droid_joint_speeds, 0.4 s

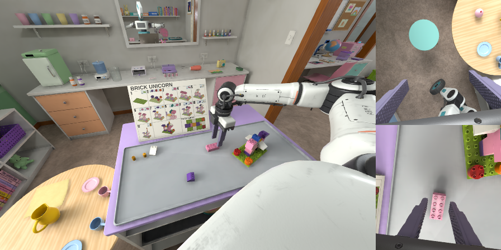R joints 93 80 -104 106 -92 79 -45, 400 -430 62, 0 0 -100, -95 32 0, 46. L joints -51 69 74 121 -91 114 -111, 255 500 180, 0 0 -100, 84 -55 0, 128. Torso joints 332. Base. Head -37 40. Camera 138 -51 531, 61 -46 -65, -60 -80 0

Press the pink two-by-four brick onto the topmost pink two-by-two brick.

[-0.05, -0.06, -0.19, -0.06, -0.06, -0.23, 0.02, 0.64, 0.00, 0.00, 0.00, 0.00, 0.00, 0.00, 0.00, 0.00, 0.000, 0.000, 0.000, 0.000, 0.00, 0.00]
